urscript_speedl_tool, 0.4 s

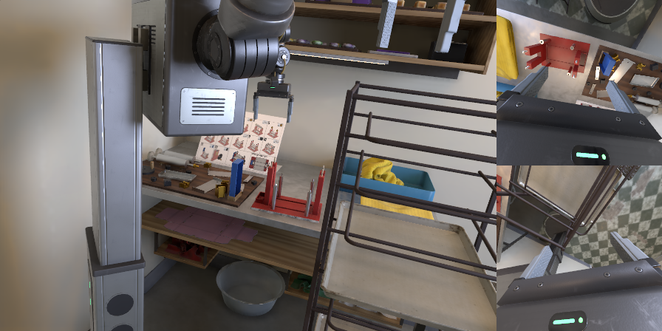R 267 -28 637, 0 100 0, 45 0 -89, 110. L 110 243 1284, 5 100 -2, -95 6 30, 110. Base. Camera 1423, 3 32 95, 99 -10 0

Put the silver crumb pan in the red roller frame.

speedl(in_tool([0.000, 0.000, 0.000, 0.00, 0.00, 0.00]), a=5) # right
rq_move(0) # right
speedl(in_tool([-0.101, 0.176, 0.128, 0.04, 0.00, -0.75]), a=5) # left
rq_move(0) # left
set_base([0.000, 0.000, 0.000])
